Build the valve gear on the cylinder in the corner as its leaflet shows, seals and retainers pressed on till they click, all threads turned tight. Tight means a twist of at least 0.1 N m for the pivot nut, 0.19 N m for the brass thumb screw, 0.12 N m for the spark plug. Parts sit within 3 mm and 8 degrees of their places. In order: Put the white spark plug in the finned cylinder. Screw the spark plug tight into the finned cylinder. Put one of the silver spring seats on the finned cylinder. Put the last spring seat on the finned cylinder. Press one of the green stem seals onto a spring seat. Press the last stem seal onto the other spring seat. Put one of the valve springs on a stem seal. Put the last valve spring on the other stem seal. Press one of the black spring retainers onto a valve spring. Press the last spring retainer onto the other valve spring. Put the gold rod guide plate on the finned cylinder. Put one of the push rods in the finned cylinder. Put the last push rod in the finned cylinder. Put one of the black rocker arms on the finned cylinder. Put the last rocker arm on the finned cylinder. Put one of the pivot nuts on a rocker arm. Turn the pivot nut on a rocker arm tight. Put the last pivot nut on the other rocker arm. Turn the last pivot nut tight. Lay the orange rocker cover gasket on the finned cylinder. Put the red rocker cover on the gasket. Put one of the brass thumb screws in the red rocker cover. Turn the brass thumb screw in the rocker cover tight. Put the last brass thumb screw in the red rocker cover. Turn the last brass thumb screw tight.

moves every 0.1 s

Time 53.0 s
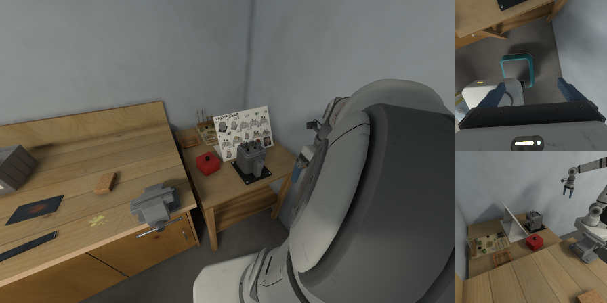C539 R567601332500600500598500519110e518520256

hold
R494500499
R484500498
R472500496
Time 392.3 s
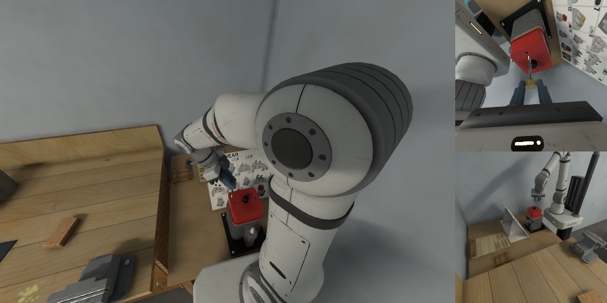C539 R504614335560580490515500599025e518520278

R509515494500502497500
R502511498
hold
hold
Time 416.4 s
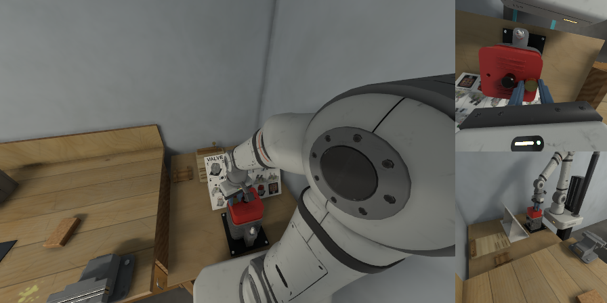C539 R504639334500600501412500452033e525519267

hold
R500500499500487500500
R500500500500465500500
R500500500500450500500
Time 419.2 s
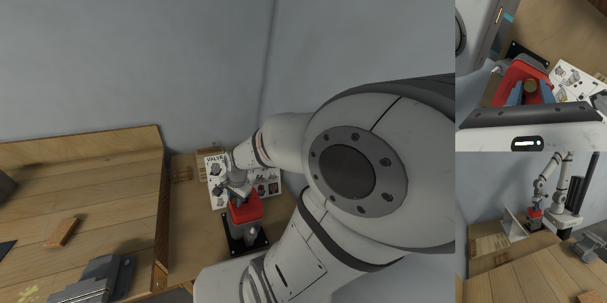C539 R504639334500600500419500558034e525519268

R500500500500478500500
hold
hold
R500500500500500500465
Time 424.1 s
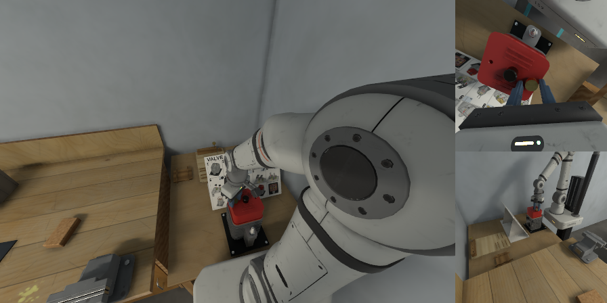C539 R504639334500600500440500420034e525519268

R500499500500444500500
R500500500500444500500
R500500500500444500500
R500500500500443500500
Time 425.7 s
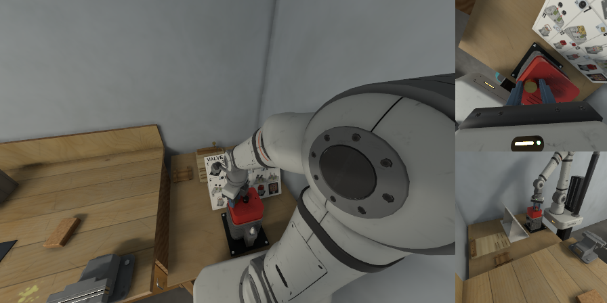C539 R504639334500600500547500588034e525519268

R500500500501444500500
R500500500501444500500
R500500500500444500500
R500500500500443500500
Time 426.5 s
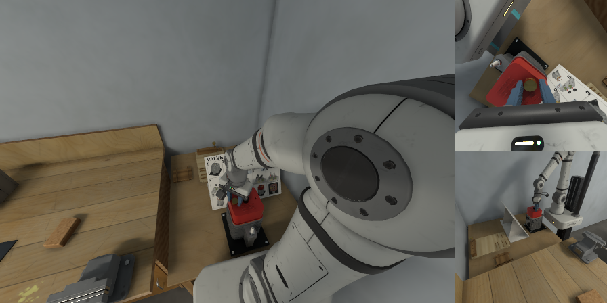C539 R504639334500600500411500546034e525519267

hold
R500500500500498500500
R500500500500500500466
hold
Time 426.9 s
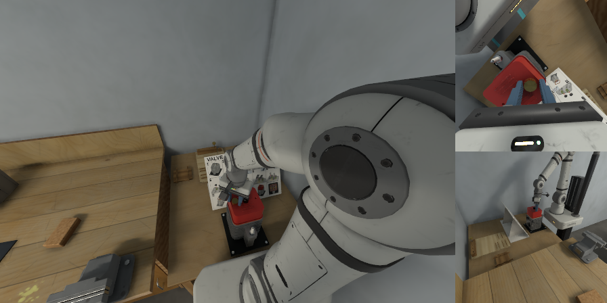C539 R504639334500600500409500541031e525519268

hold
hold
hold
hold
R499499501500504500500
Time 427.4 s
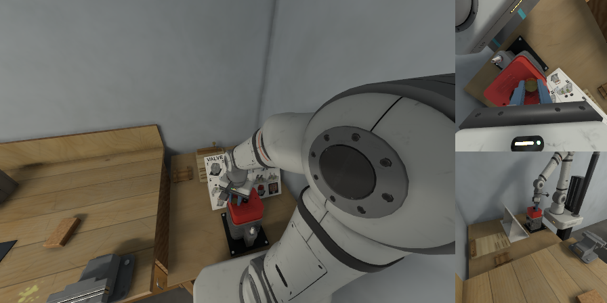C539 R504639334500600500409500541025e525519268

R499499501500523500500
R499499501500543500500
R499499501500553500500
R499499501500556500500
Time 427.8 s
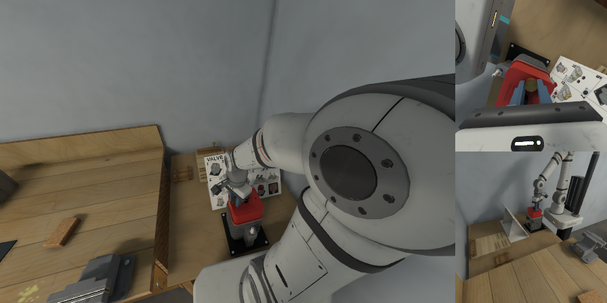C539 R504639334500600500432500574025e525519268

R498499501500556500500
R498499501500556500500
R498499502500556500500
R498499502500556500500
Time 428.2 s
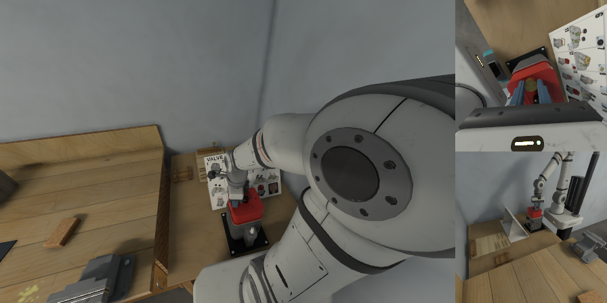C539 R504639334500600500516500599025e525519268

R498499502500556501500
R498499502500556501500
R498499502500556501500
R498499503500556501500
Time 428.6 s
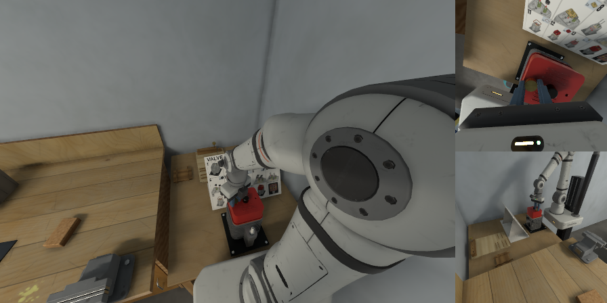C539 R504639334501600500582500557025e525519268

R499499503500556501500
R499499503500556501500
R499499503500557501500
R499499503501557500500
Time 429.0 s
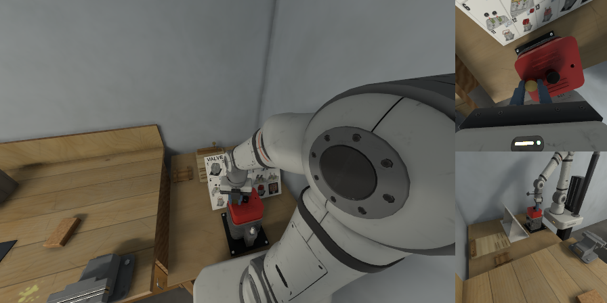C539 R504639334500600499598500480025e525519268

R499499503501556500500
R500499503500556500500
R500499503500557500500
R500499503500557500500
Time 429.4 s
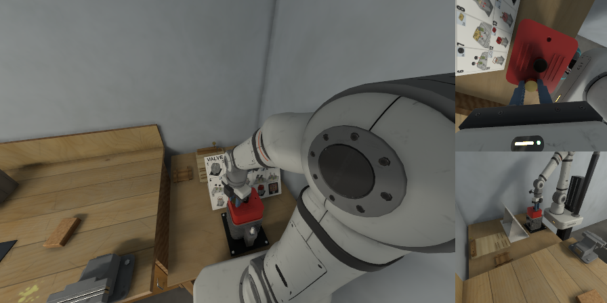C539 R504639334500600499554499416025e525519268

R499499502501557500500
R498499501501557500500
R498499502501557500500
R499499502501553501500
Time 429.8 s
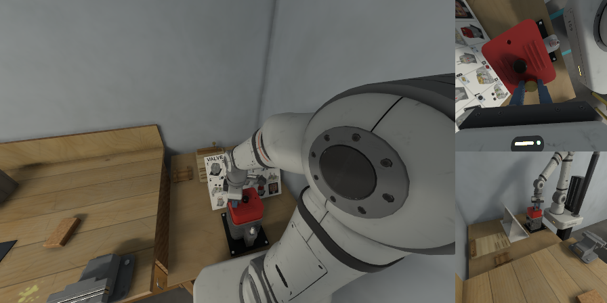C539 R504639334500600500477500403026e525519268

R499499502500535501500
hold
hold
hold
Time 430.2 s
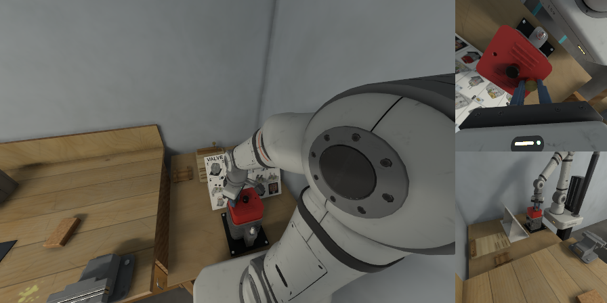C539 R504639334500600500449499414024e525519268

R500499502501501500510
hold
hold
R500500500
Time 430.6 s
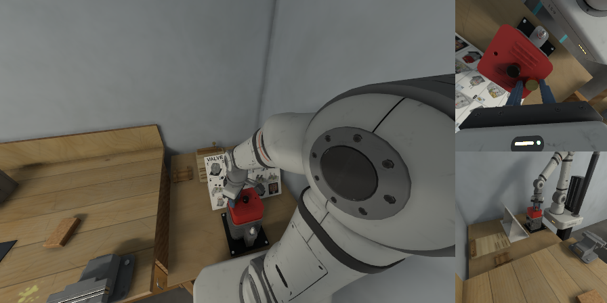C539 R504639334500600500449500414034e525519267

hold
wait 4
R500501500
hold
hold
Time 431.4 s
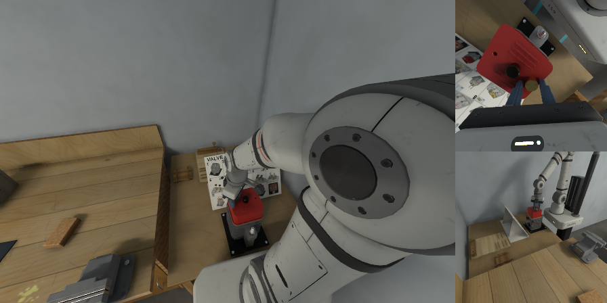C539 R504639334500600500448500414034e525519268

hold
R500490500
R500480502
R497473512501502502500
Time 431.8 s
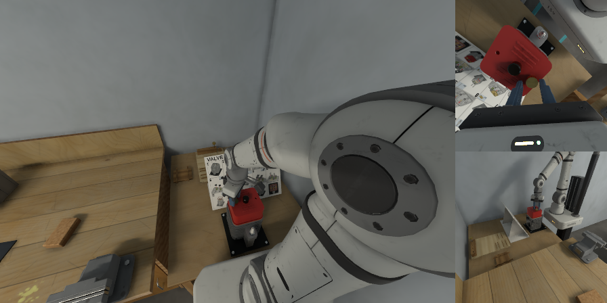C539 R504635335500600501448500414034e526519264

R493472525502504503500
R489473542503506505500
R486476553504507507496
R485480560506507507500
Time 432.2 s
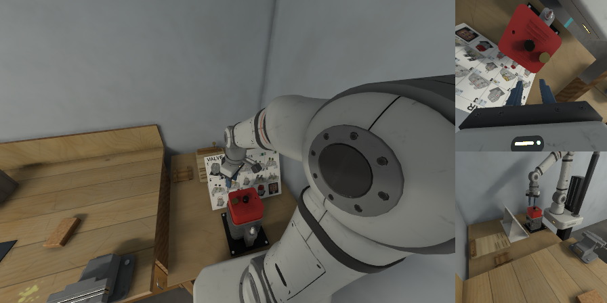C539 R500624350493600505442500419034e525519269

R485485562506507507500
R485489562506508508500
R485493563507508508500
R485496563507507507500
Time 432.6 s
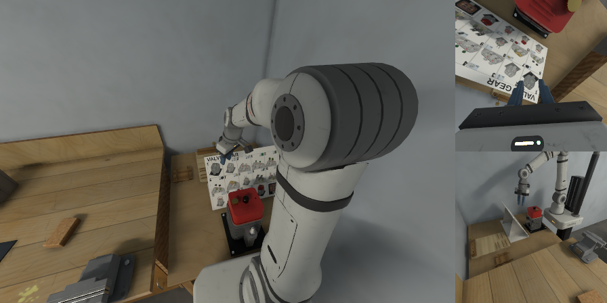C539 R494619376483597515433500426030e521521286

R485500563507507507500
R486504564507507507500
R486507564507507507500
R485510563507506507500
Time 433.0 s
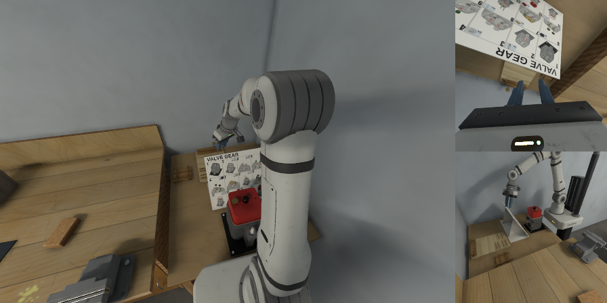C539 R488620403476594525426499432030e518526305

R485514562508506507500
R487517561508506506500
R487520561507505506500
R487523560507504506500
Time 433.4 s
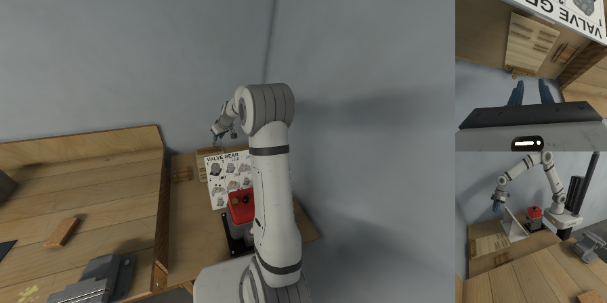C539 R483625426471589535422499438030e515537324

R487527559508504506500
R488529557508505505500
R488531555508504505500
R488535554508504505500
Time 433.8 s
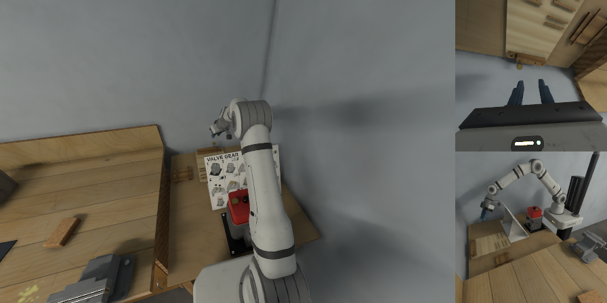C539 R477638453466582546418498443030e513553342

R489538552507504504500
R489540550507503504500
R489541546507502503500
R492538538506502503500
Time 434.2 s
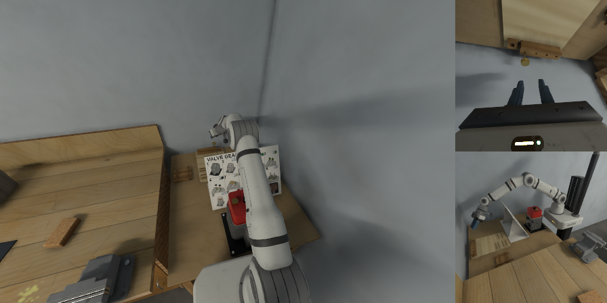C539 R474652472464576554416499446030e510576357

R494533528505502502500
R496526516
R498521506
R499511501
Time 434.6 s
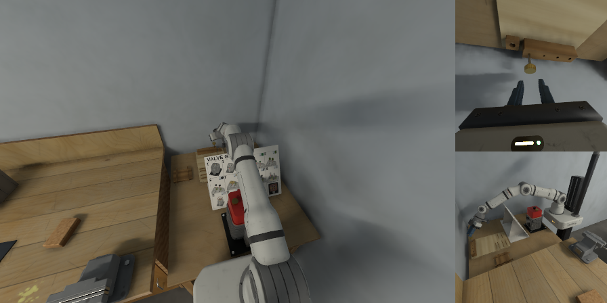C539 R471666482464573558415500447030e509591362

R500504500501500500500
hold
hold
R500507499
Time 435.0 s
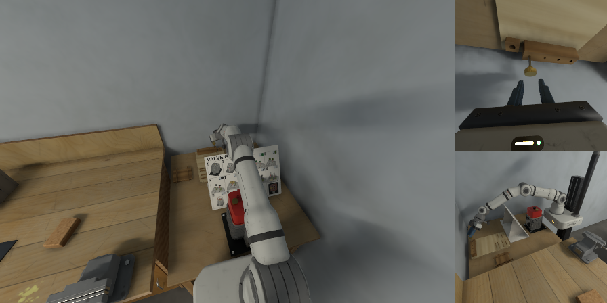C539 R471667483464572559415500447030e509591363

R500514499
R500516499
R500512500
R500508500
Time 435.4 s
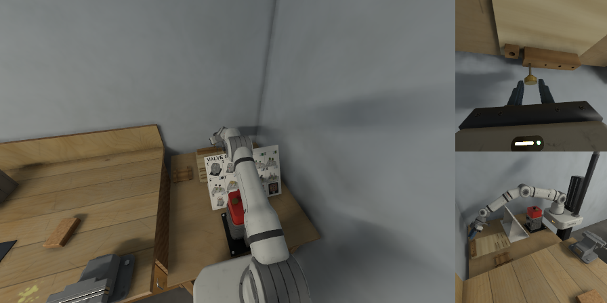C539 R471673482464572559415500447030e509594363

R500505500
R500503500
hold
hold
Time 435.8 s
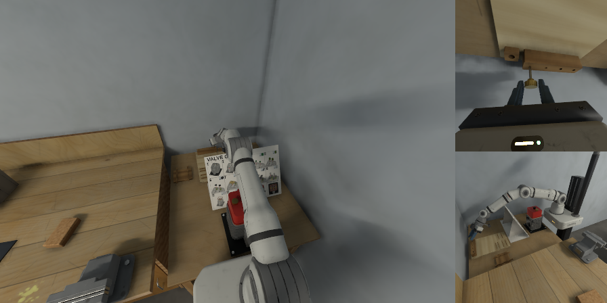C539 R471675483464572559415500447030e509596364

R500499499500500501470
hold
hold
R500500500
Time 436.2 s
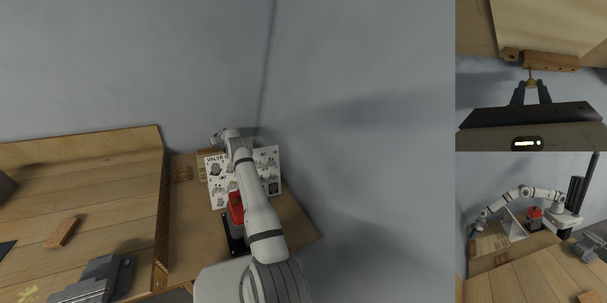C539 R471675482463572559415499447024e509595364

hold
hold
R500490500
R500480500501500499500
R501467497501498498500
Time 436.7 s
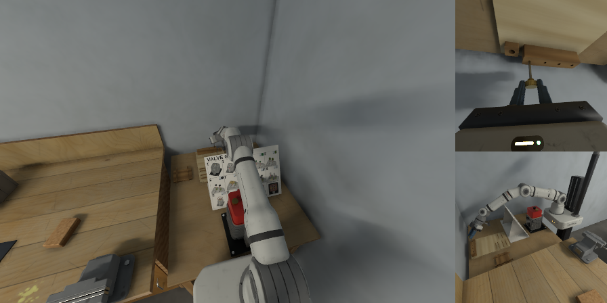C539 R471669482463572559415500447024e509593363

R504459493501495495500
R511454480500488487500
R517453467500481479500
R520454458500476475500
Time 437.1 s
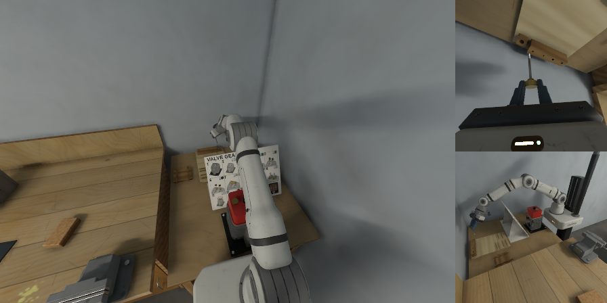C539 R475653475467577554426515434024e510575357

R521458455499473474500
R521461453497472474500
R522463452496471475500
R522464451495470477500
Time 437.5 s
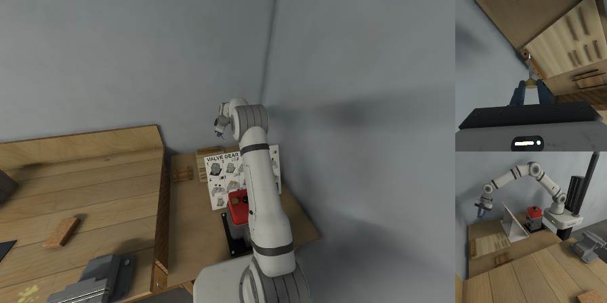C539 R485634453480590540472534410024e512555344

R523466450493470479500
R522468448492470480500
R522470447491469481500
R522472446489468483500
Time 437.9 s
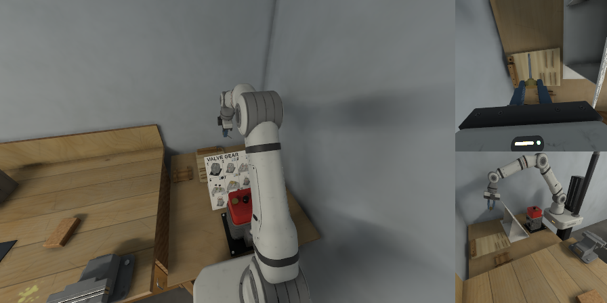C539 R494623434491596526516527405024e515542330

R523474445487468484500
R523477445486468486500
R522478444484468488500
R522481442483468490500
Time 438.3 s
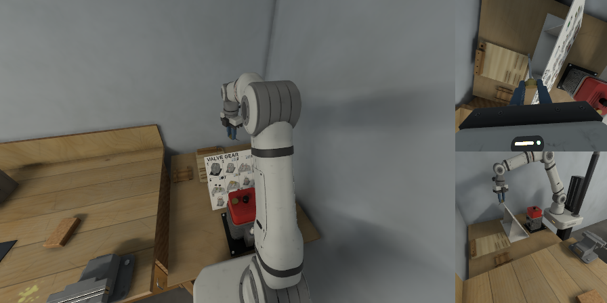C539 R504611408506600502565498424024e517533318

R523484441481469492500
R522487440480469495500
R522489441479469497500
R522493440477470499500
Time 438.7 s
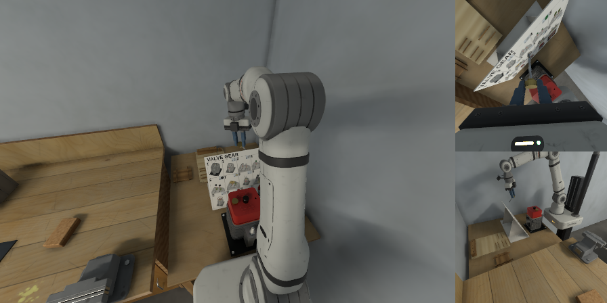C539 R513606383516597480590477463024e519527307

R522496439476472501500
R521501438475473504500
R520504438474474506500
R519509440473476508500
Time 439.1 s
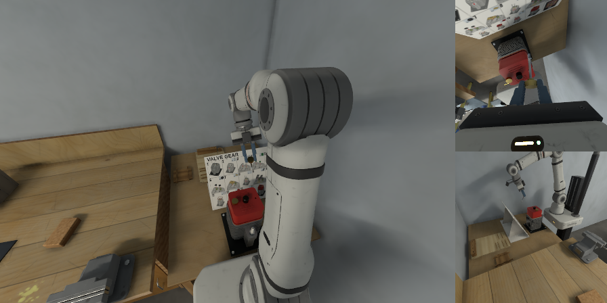C539 R522607357523586454597479508024e521524299

R518513444474479510500
R514517453477483510500
R510519464482488509500
R505520479489493505500
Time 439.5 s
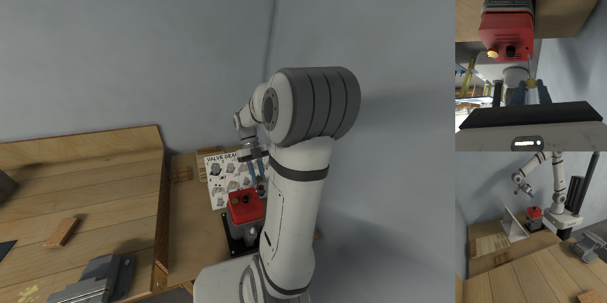C539 R527614339524573436594498533024e522523297

R502518492
R500511498
hold
R500500500500500501500
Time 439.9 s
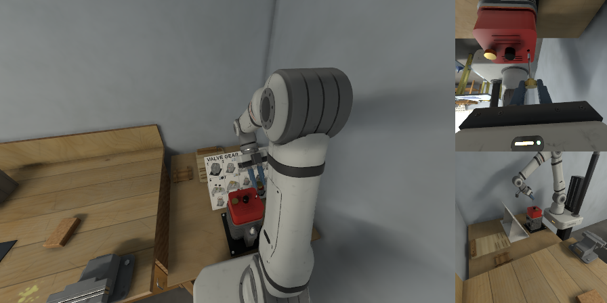C539 R527618338524572435594499534024e522524300

hold
hold
R500502500
R501505500500501499500
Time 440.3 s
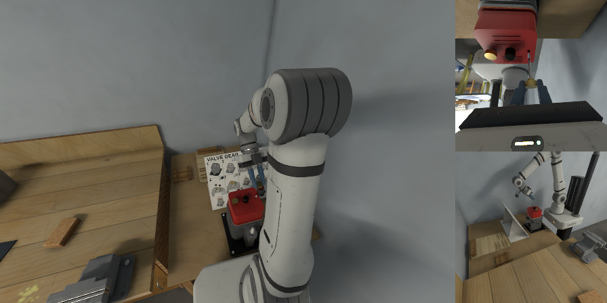C539 R527619338524572435594500534024e522524300

R501508500
R500509500
R500508500
R500506500
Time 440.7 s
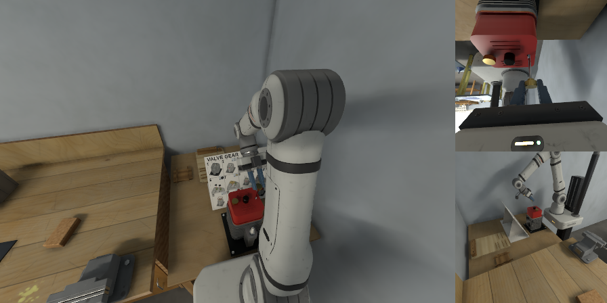C539 R527622338524572434594499533024e522525302

hold
R500501500
hold
hold
R500503500
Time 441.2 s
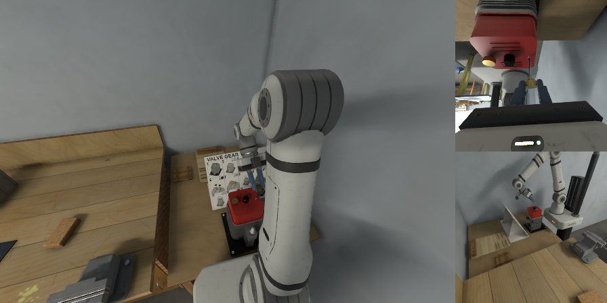C539 R527623338524572435594499533024e522525303

R500506500
R500510500
R500514500
R500519499
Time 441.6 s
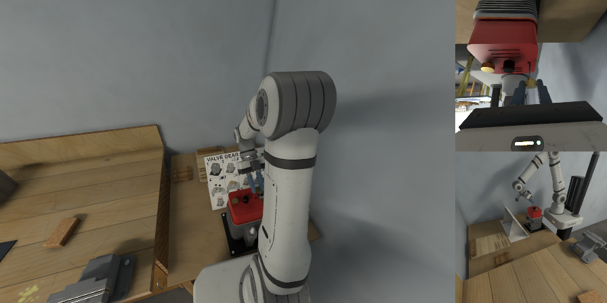C539 R527628338524572435594499533024e521526305

R500521499
R500520500
R501516500
R500512500
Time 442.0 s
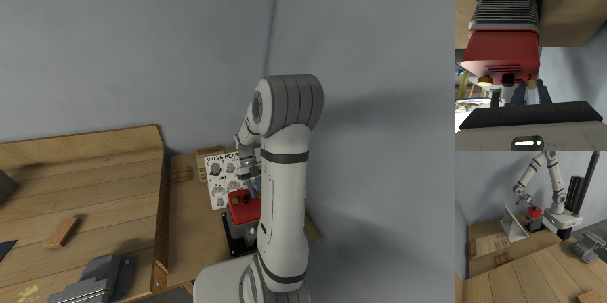C539 R527636338524572434594499533024e521529310

R500508500
R501504500
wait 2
R502503499500500500510
hold
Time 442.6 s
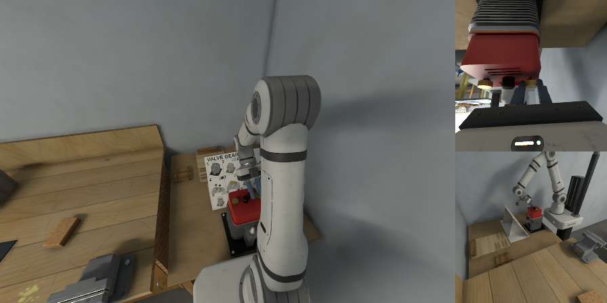C539 R527637339524572434594499533024e521529312

hold
hold
R500500500
hold
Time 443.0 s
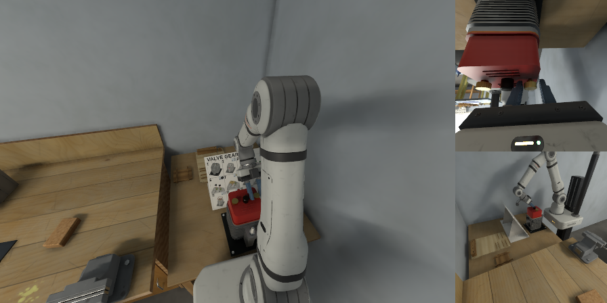C539 R527638338524572434594499533034e521529312

R500499501505500502500
R499499501515500506500
R499498501522500509500
R500498500525500509500
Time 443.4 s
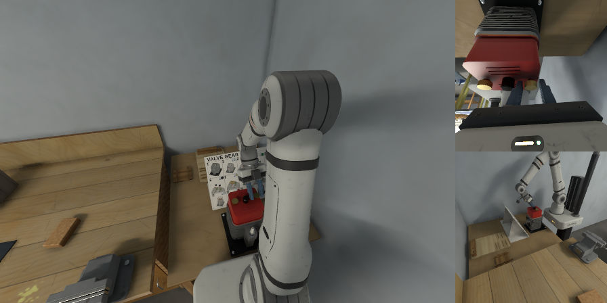C539 R527638339518584449594500533034e522525302

R500500502525500509500
R499501502525500509500
R500502502525500509500
R500502502525500509500
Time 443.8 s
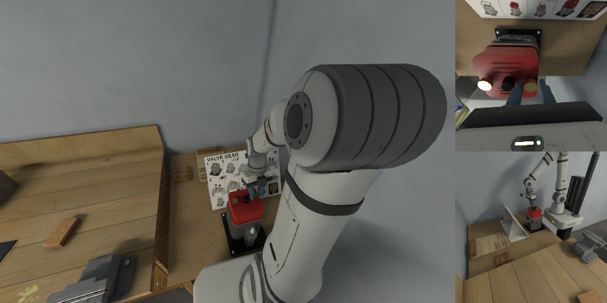C539 R527638339508597478594500533034e525520280

R500502501519489508500
R500501500509470505500
R500500501503455502500
R500500501500450500500
